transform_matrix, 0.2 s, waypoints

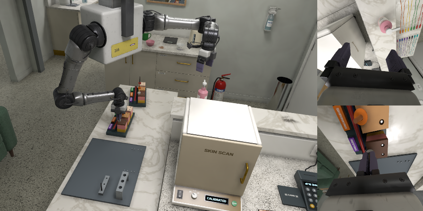R 61 -34 129, -1 -1 -100, 87 49 -2, 4. L 485 209 560, 0 0 -100, 0 100 0, 94. Base. Camera 1034 -961 1134, -48 68 -56, 78 62 7
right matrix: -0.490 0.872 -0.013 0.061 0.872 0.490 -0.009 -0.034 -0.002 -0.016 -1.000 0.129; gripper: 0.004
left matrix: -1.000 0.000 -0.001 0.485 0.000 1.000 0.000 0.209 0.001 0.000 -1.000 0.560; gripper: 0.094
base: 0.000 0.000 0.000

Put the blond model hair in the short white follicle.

right matrix: -0.490 0.872 -0.011 0.061 0.872 0.490 -0.002 -0.034 0.003 -0.011 -1.000 0.126; gripper: 0.018
